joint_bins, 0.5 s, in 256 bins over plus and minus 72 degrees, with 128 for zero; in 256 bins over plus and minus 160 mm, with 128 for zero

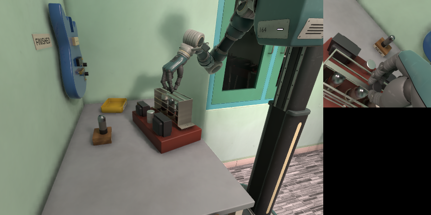R joints 7 37 -23 135 24 -86 26, 416 -120 1000, 0 -1 -100, 96 29 0, 11, tips 15 35 124, 25 56 126, 6 65 125, -10 40 60, -21 40 55. Torso joints 828. Base. Camera 620 573 1220, -20 -89 -40, -98 22 0

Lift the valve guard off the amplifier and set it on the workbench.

156 122 129 134 143 98 134 1 128 131 127 128 127 128 128 126 127 127 129 126 128 129 127 128 128 128 128
